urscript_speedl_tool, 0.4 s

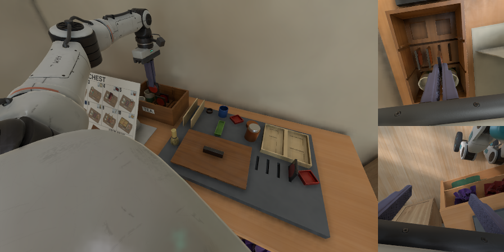R 366 228 -229, 0 100 0, -66 0 76, 128. L -177 360 671, 0 100 0, -40 0 -92, 6. Base. Head 49 44. Camera 530, 0 69 72, 100 0 0

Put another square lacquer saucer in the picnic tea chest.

speedl(in_tool([0.000, 0.000, 0.000, 0.00, 0.00, 0.00]), a=5) # right
rq_move(0) # right
speedl(in_tool([0.001, -0.004, 0.033, 0.01, 0.00, 0.01]), a=5) # left
rq_move(255) # left
set_base([0.000, 0.000, 0.000])
set_head([0.00, 0.00])
